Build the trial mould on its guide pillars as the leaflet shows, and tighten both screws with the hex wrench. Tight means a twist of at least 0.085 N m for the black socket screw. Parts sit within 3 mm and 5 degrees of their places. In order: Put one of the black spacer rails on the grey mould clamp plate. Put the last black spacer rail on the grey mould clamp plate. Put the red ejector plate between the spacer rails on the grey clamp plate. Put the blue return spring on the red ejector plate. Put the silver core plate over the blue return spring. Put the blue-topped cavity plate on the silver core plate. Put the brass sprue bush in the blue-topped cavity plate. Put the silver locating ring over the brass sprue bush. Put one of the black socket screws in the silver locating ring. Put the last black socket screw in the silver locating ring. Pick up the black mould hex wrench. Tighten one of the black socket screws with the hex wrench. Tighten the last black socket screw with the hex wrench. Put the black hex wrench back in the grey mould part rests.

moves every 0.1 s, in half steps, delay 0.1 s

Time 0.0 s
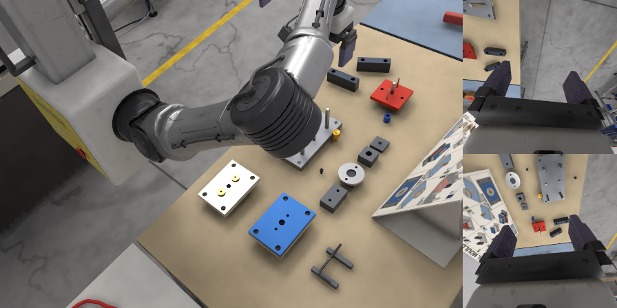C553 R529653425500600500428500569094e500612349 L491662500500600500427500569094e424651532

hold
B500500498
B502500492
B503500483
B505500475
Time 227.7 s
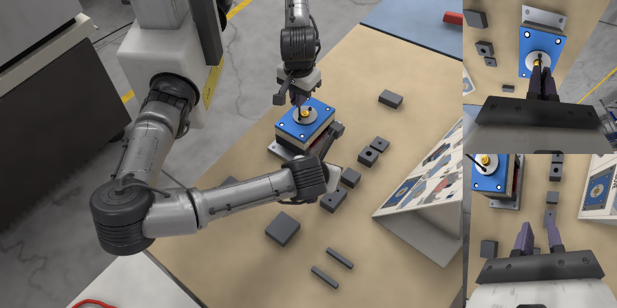C553 R525700381530576558589500454026e434646331 L516698433500600500425500566004e516612505

hold
hold
L500506500500548500500e521516506
L500506500500596500500
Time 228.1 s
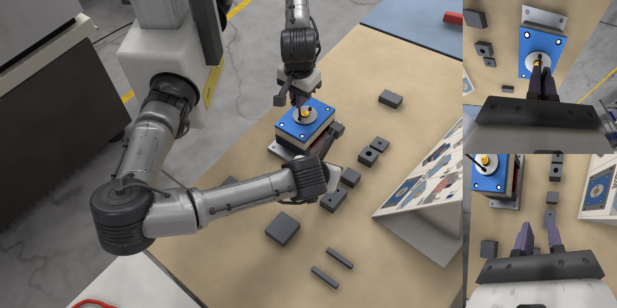C553 R525700381530576558589500454026e434646331 L516698433500600500428500569004e517613504

L500506500500616500500e554544517
L500506500498616500500
L500506500498616502500e549548514
L500506500500616502500
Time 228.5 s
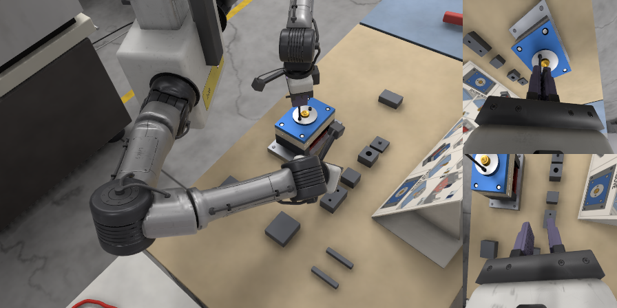C553 R525700381530576558589500454026e434646331 L516698433500600500513500599004e528623508

L500506500500616500500
L500506500500618500500e537548507
L500506500500616502500
L500506500500616502500e530546503
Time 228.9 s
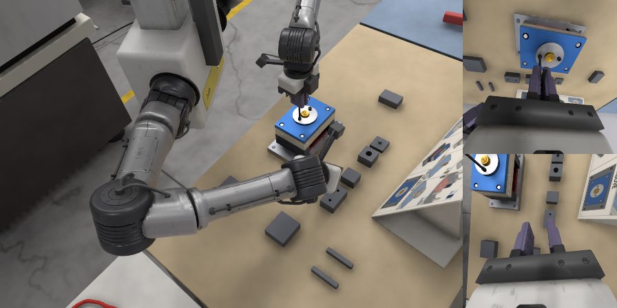C553 R525700381530576558589500454026e434646331 L516698433500600500577500564004e535630509

L498506502500616500500
L498506502500616500500e524544502
L500506502500616500500
L500506502500618502500e520542498
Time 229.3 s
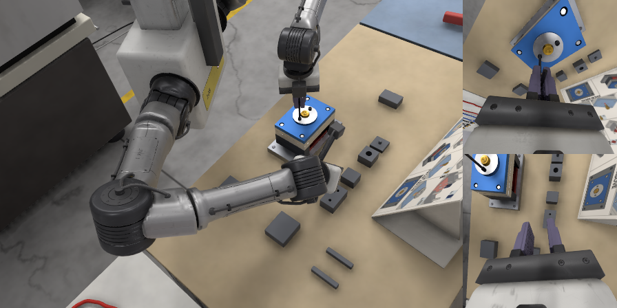C553 R525700381530576558589500454026e434647331 L516699433500600500596500473004e541642510

L500506502500616502500
L500506502500616500500
L500506502500618500500e514536497
L500506502500618500500
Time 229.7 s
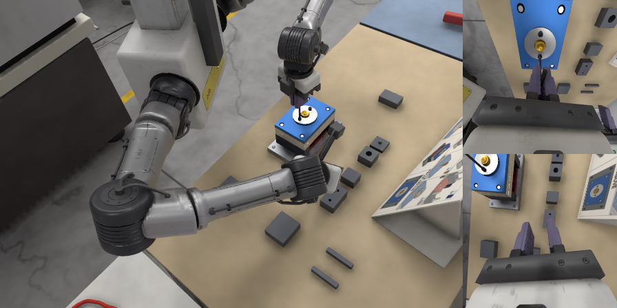C553 R525700381530576558589500454026e434647331 L516699433500600500553500415004e544648510

L500506502500616500500
L500506502500616500500e510534495
L500506502500616500500
L500506502500616500500
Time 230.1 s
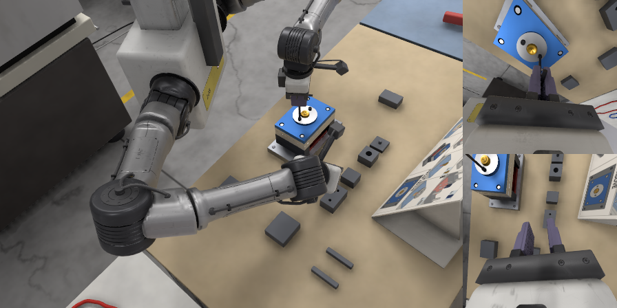C553 R525700381530576558589500454026e434647331 L516699433500600500460500408004e547656509

L500506502500618500500e508530495
L500506500500612500500
L500506500500592500500
L500504500500566500500
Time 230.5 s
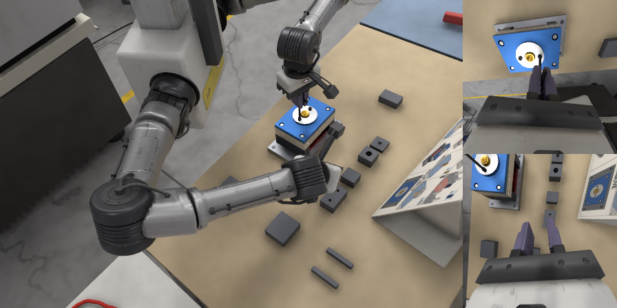C553 R525700381530576558589500454026e434646331 L516699433500600500407500463004e548662508

L500496502500526500500
L500488502500490500500
L500488500500462500500
L500494500502444500500e494476501
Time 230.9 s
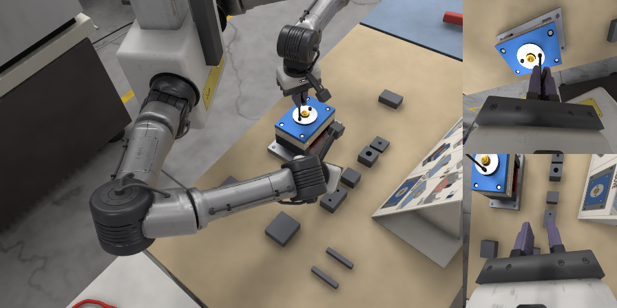C553 R524700381530576558589500454026e434646331 L516697433500600500406500467004e548662508

L500498500502418500500
L500500500500396500500
L500500500500386500500e493470507
L500500500500384500500
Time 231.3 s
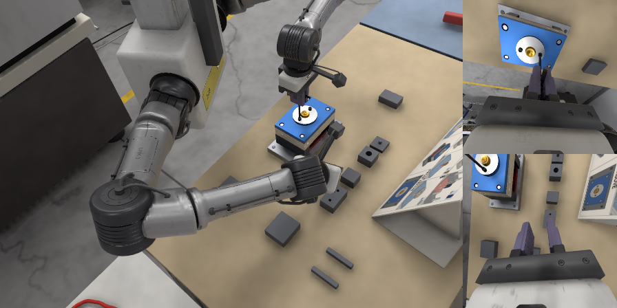C553 R525700381530576558589500454026e434647331 L516697433500600501455501411004e546655509

L502498500500384500500
L500500500500384500500e490466505
L500500500500382500500
L500500500500384500500e486462505
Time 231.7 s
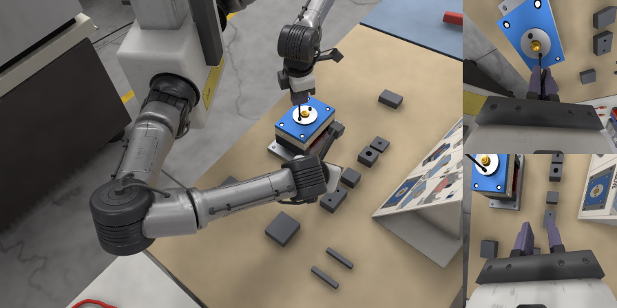C553 R525700381530576558589500454026e434646331 L516697433500600500529500404004e545650509

L500500500500384500500
L500498500500384500500
L500500500500384500500e480460502
L500500500500384500500
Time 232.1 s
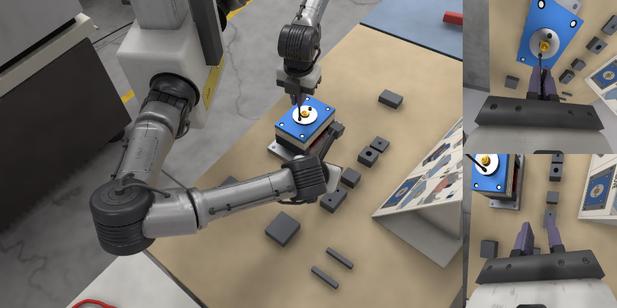C553 R525700381530576558589500454026e434646331 L516697433500600500592500461004e542643510

L500500500500384500500e476458500
L500500500500384500500
L500500500500384500500e472456497
L500500500500382500500
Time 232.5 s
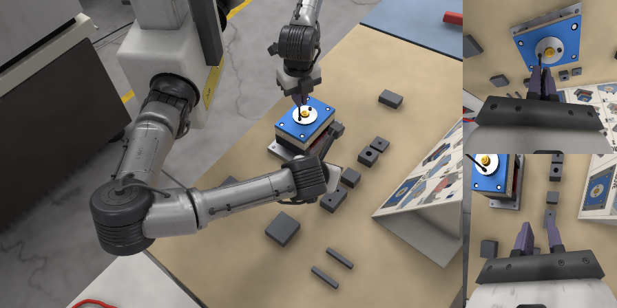C553 R525700381530576558589500454026e434647331 L516697433500600500589500545004e537633510

L500498500500382500500e463452495
L500500500500382500500
L500500500500384500500e457454492
L500500500500384500500
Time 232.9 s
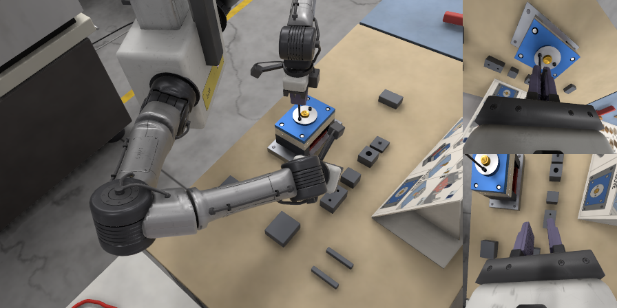C553 R524700381530576558589500454026e434646331 L516697433500600500522500597004e529624509

L500498500500384500500e449454487
L500498500500388500500
L500500500500408500500
L500500500500432500500
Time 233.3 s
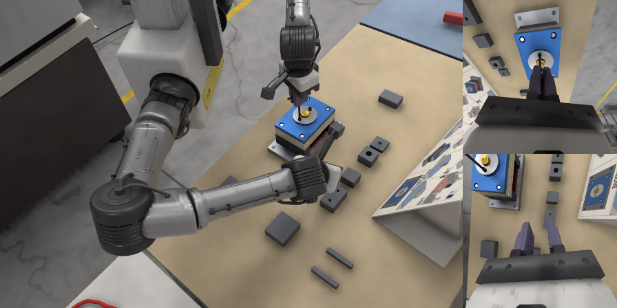C553 R524700381530576558589500454026e434647331 L516697433500600500443500582004e519614506

L500504500500464500500e479486492
L502508500
L500510500
L500510500500500500500
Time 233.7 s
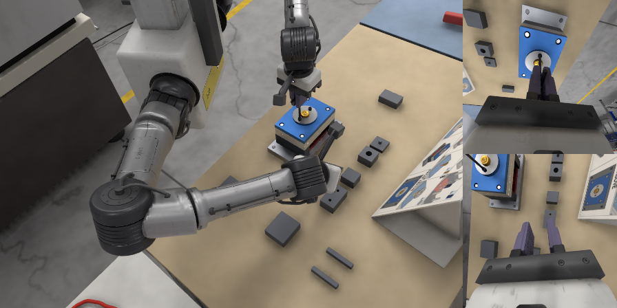C553 R524700381530576558589500454026e434647331 L516698433500600500425500567004e515612504

L500508500
hold
hold
L500506500500548500500
L500506500500596500500e548534516
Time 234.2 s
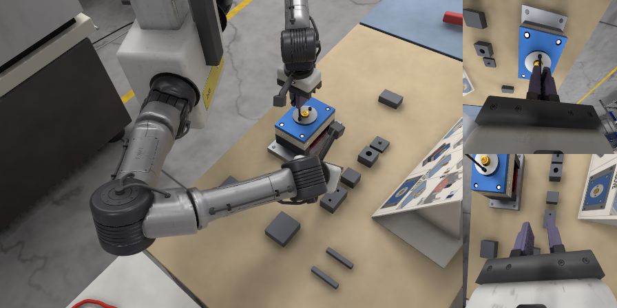C553 R525700381530576558589500454026e434646331 L516699433500600500425500566004e515612504

L500506500498614500500
L500506500498616500500e554546515
L500506500500618500500
L500506500500616500500e545548510
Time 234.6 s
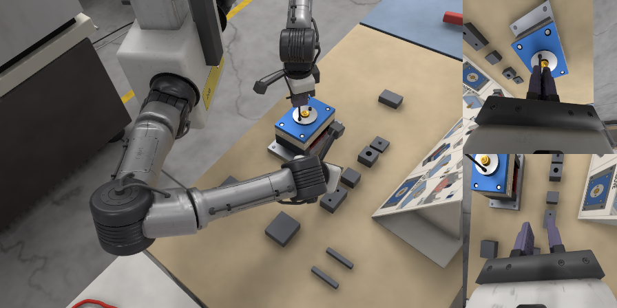C553 R525700381530576558589500454026e434646331 L516699433501600500503500600004e528622508

L500506500500616502500
L500506500500618502500e539548507
L500506500500616502500
L498506502500616500500
